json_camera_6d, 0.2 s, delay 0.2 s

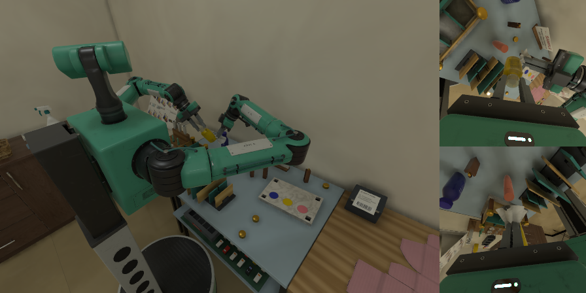R -7 -60 1049, -49 69 53, -7 58 -82, 3. L -96 -98 1011, 59 75 31, 79 -46 -40, 28. Base. Camera 772, -6 -82 -56
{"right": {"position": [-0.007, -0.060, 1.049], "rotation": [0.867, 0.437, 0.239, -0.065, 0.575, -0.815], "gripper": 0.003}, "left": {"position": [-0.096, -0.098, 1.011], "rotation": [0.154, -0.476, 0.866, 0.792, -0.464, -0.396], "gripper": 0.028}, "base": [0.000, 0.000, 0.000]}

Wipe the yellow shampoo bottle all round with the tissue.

{"right": {"position": [-0.038, -0.088, 1.020], "rotation": [0.868, 0.429, 0.249, -0.046, 0.568, -0.821], "gripper": 0.004}, "left": {"position": [-0.095, -0.101, 1.010], "rotation": [0.268, -0.543, 0.796, 0.761, -0.387, -0.521], "gripper": 0.000}, "base": [0.000, 0.000, 0.000]}
